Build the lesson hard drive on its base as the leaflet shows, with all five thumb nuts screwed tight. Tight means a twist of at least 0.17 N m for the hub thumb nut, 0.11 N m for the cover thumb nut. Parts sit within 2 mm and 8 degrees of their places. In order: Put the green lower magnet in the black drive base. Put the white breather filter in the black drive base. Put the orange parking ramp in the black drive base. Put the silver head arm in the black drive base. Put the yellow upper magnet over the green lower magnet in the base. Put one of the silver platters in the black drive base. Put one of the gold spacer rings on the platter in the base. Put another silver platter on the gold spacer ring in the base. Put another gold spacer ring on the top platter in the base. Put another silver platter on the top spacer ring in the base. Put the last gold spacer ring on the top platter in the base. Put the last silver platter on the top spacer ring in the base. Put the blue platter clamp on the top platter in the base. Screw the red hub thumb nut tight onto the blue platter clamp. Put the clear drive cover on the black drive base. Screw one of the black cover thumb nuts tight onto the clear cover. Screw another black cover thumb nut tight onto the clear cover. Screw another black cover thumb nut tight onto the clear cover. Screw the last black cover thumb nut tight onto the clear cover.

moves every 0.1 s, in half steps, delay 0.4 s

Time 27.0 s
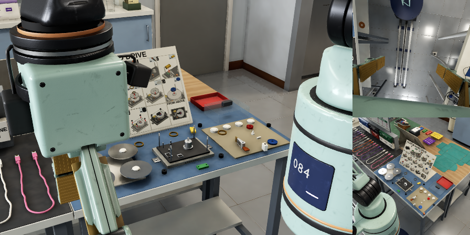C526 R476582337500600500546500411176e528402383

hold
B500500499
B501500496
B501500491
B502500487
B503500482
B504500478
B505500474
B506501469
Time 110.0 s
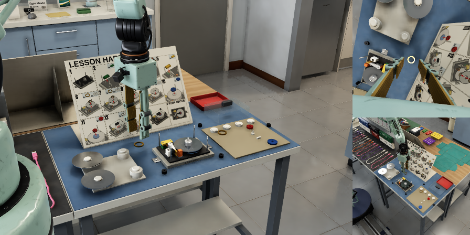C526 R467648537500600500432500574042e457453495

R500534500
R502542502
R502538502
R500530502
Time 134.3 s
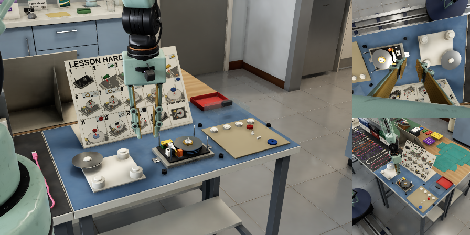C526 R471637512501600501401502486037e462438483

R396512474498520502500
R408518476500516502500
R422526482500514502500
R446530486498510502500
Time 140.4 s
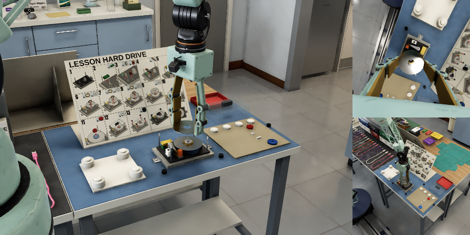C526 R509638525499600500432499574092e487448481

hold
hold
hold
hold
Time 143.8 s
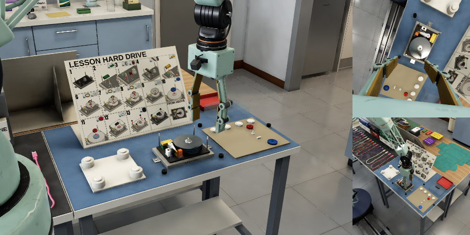C526 R530635530499600499432500574100e498451477

R608508520
R606512522
R606522522
R600530520
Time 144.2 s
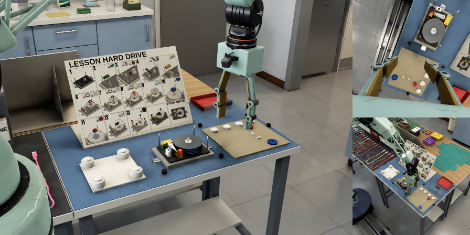C526 R552635535498600499432500574100e509460475

R582542516
R558546512
R534542508
R514530502
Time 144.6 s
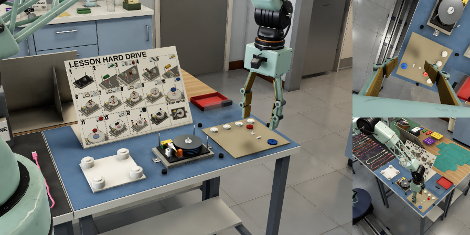C526 R573639539498600498432500574100e520474474

R502516502
hold
hold
hold
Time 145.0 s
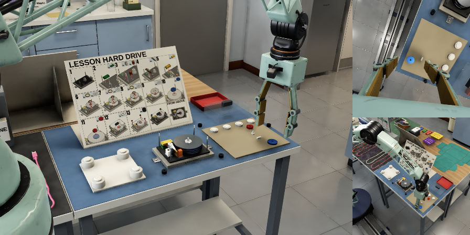C526 R582647541498600499432500574100e526484475

hold
hold
R500504500500500500460
R500508498500500500460
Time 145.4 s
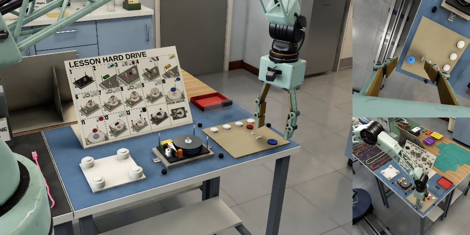C526 R582648541500600500432500574100e525484475

R500512498500500500460
R500512498500500500460
R500512500500500500470
R500512500
R500512500
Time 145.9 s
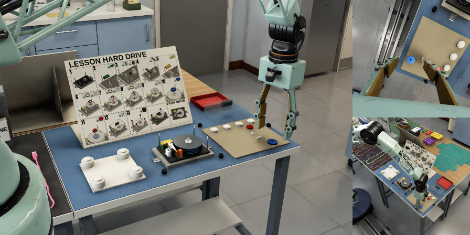C526 R582649541500600500432500574081e525484476

R500512500
R500512500
R500514500
R500518500
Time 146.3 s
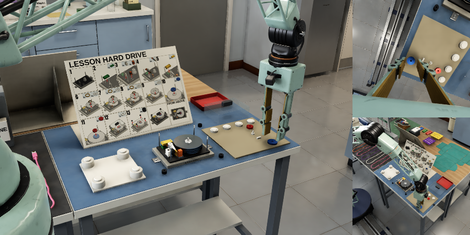C526 R582652541500600500432500574044e526486476

R500522500
R500516500
hold
hold
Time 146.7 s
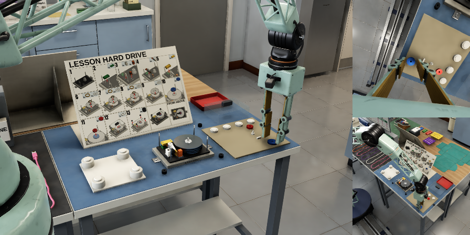C526 R582654541500600500432500574044e526489477

hold
hold
R500502500500500500490
R500502500500500500490
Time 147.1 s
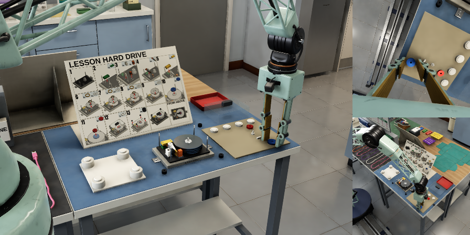C526 R582657541500600500432500574044e527490477

R500500500500500500490
hold
R502500500500500500485
hold
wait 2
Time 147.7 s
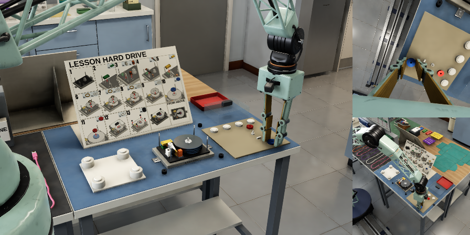C526 R582657541500600500432500574034e527490477

hold
hold
hold
hold
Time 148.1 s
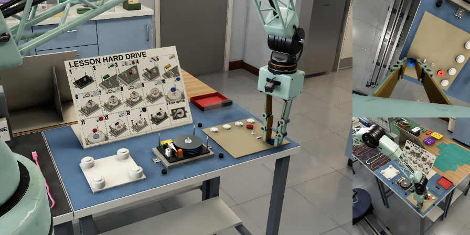C526 R582657541500600500432500574031e527490477

R498484500
R494464498
R476436494
R452424490
R426428486
R404446482
R392468480
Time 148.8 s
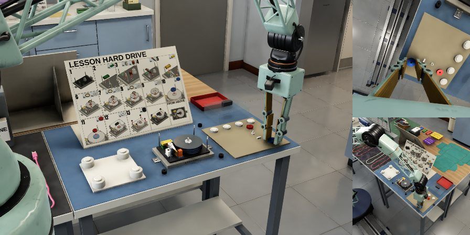C526 R581652541500600500432500574030e525483476

R388480478
R386490478
R386496478
R384498478
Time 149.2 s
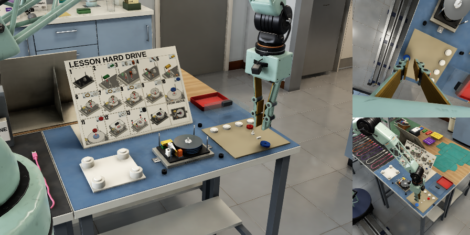C526 R565639537501600501432500574019e514464474

R386500478
R386504478
R390508478
R402514480
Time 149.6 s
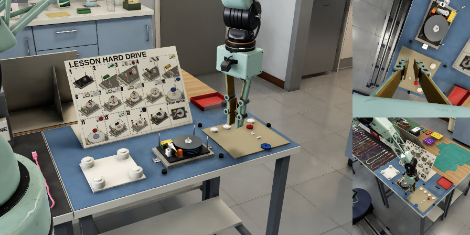C526 R545637533502600501432500574019e505456476

R418520484
R448524490
R474524494
hold
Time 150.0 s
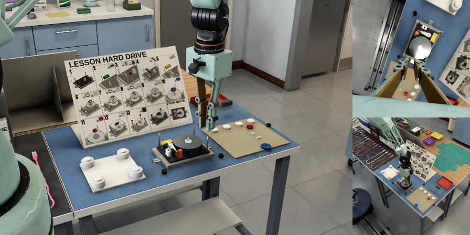C526 R519638527501600501432500574019e490448479

R498506500
hold
hold
hold
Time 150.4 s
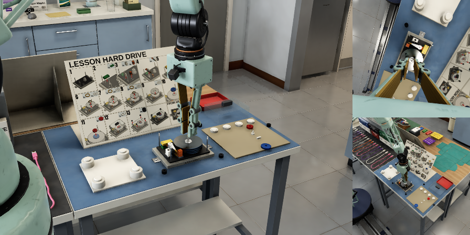C526 R509642525501600500432501574019e487449482

hold
hold
R510488502500500500524
R524476504
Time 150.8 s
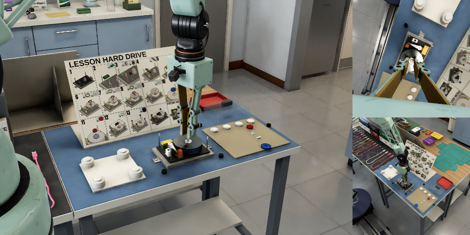C526 R509642525500600500432500574019e487450482

R556472506
R586478508
R608488512
R612494512
R612498512
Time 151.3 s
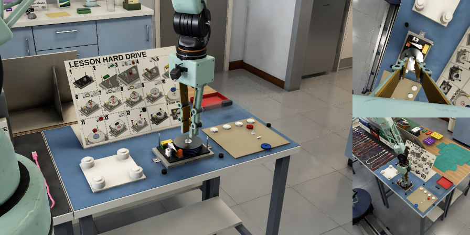C526 R512639526500600500432500573039e489448480

R612500510
R614504510
R612508512
R610518512
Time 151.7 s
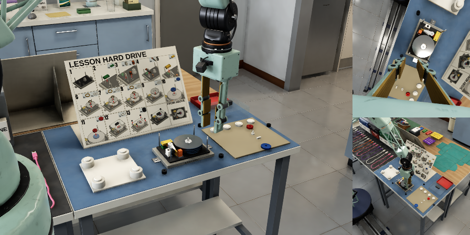C526 R534637529499600499432500573043e502453476

R606524512
R590538510
R568544506
R538542504
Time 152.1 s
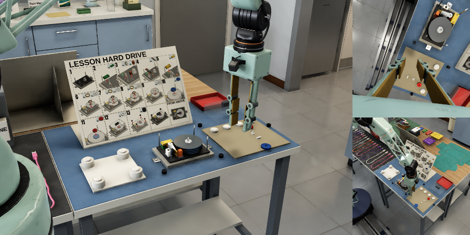C526 R557637531498600499432499574043e515463473

R516530502
R502518500
hold
hold
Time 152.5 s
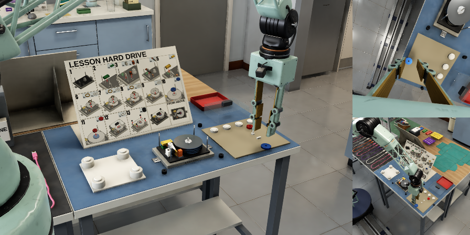C526 R574645533498600499432499574043e523475473

hold
hold
hold
R500512500
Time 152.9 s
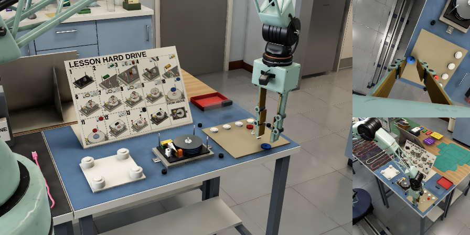C526 R575648533499600500432500573043e523476473

R500524500
R500534500
R500534500
R500530498
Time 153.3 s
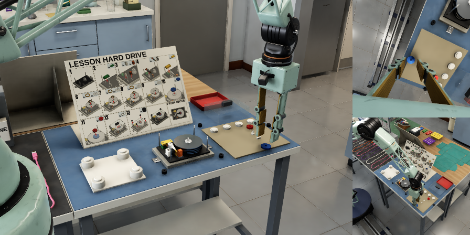C526 R575648533500600500432500573043e523476473

R500522498
R500510500
hold
hold
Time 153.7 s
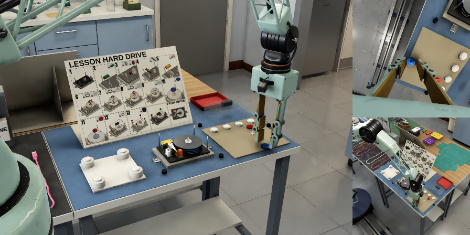C526 R575655533500600500432500574043e524480475

hold
R500500500500500500476
hold
hold
hold
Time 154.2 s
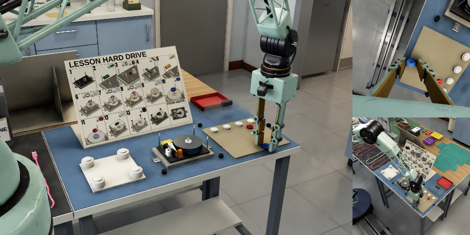C526 R575657533500600500432500574043e525482475

hold
hold
hold
hold
R500486500
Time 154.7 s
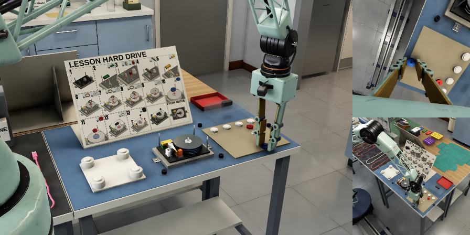C526 R575657533500600500432500574033e525482475

R496468498
R482442498
R464426496
R438428494
R416442492
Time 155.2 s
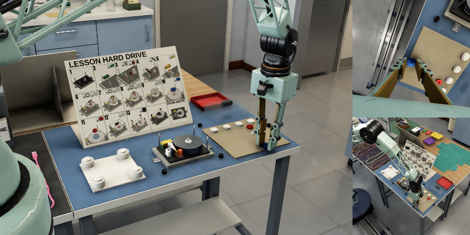C526 R575654533500600500432500574032e524480474

R402464490
R396476490
R394488490
R394496490
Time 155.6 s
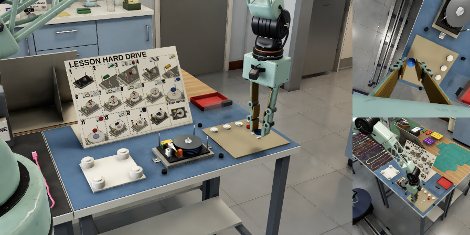C526 R563640532501600501432500574032e516464473

R392500490
R394502490
R394504490
R396510490
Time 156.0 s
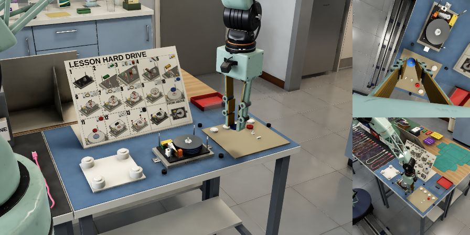C526 R542637529501600501432500574032e504454475

R410516492
R430520494
R456522496
R480520496
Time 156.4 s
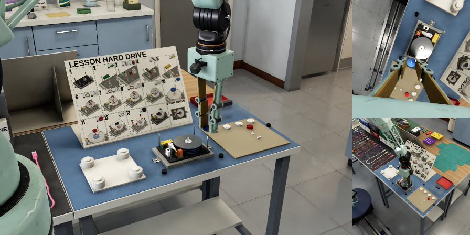C526 R520638527501600500432500574032e492448478

R494512498
R498506500
hold
R500500500
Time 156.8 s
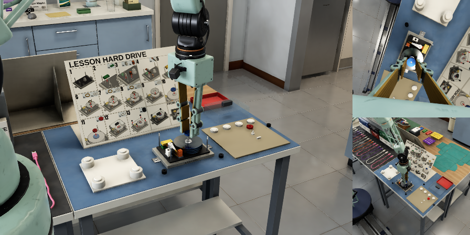C526 R509642525501600500432501574032e487450482

hold
hold
hold
R500506500
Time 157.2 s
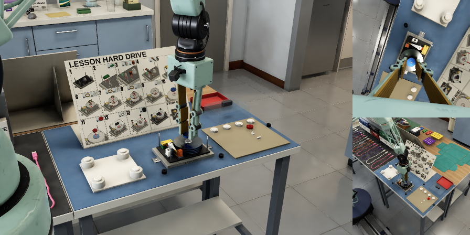C526 R509642526500600500432500574032e487450482

R500510500
R500516500
R500516500
R500518500
R500518500
R500512500
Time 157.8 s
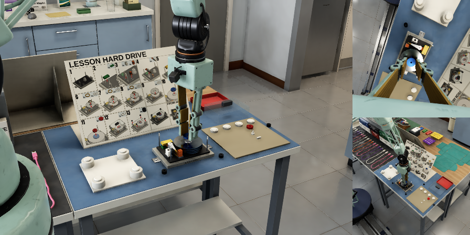C526 R509644526500600500432500574032e488452483

hold
hold
R500500500500500500514
R500500500500500500506
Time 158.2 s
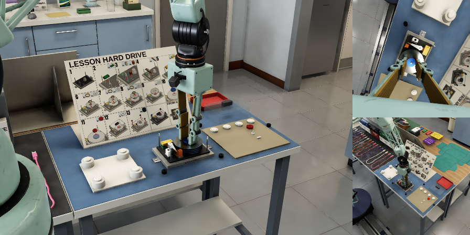C526 R509647525500600500432500574032e488454484

hold
hold
R500498500
R500484500
R502468502500498500500
